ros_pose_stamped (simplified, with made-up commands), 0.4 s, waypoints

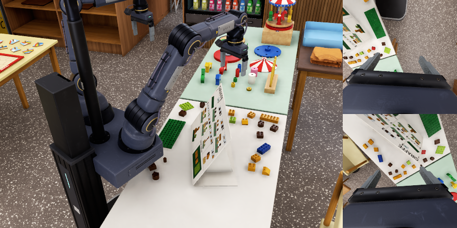R 515 -301 389, 0 0 -100, 12 99 0, 110. L 415 162 457, 0 0 -100, 0 100 0, 110. Base. Camera -621 -1061 1118, 57 58 -58, 69 -72 -5
right_pose: {position: {x: 0.5147, y: -0.3014, z: 0.3887}, orientation: {x: -0.061, y: -0.998, z: 0.001, w: 0.002}}
right_gripper: {position: 0.1100}
left_pose: {position: {x: 0.4153, y: 0.1617, z: 0.4567}, orientation: {x: 0.000, y: -1.000, z: 0.000, w: 0.001}}
left_gripper: {position: 0.1100}
base: {forward: 0.0000, left: 0.0000, turn_left: 0.000}

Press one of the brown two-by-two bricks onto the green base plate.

right_pose: {position: {x: 0.5390, y: -0.3291, z: 0.3092}, orientation: {x: -0.156, y: -0.988, z: 0.001, w: 0.001}}
right_gripper: {position: 0.0516}
left_pose: {position: {x: 0.4156, y: 0.1614, z: 0.4567}, orientation: {x: 0.000, y: -1.000, z: 0.000, w: 0.000}}
